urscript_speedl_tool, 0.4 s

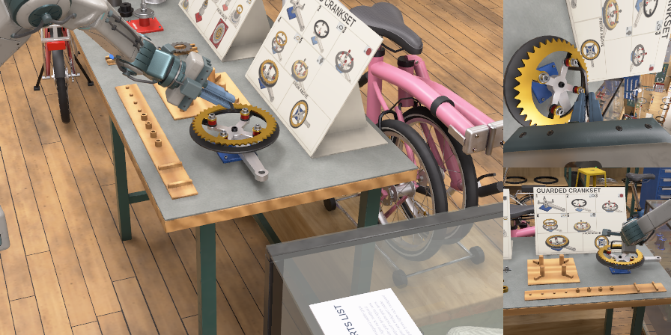R -41 848 1574, 83 54 14, 53 -84 10, 6. Base. Camera 985, 1 54 84, 100 -1 0

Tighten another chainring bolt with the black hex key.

speedl(in_tool([0.008, 0.059, 0.095, 0.02, 0.52, -0.32]), a=5)
rq_move(255)
set_base([0.000, 0.000, 0.000])
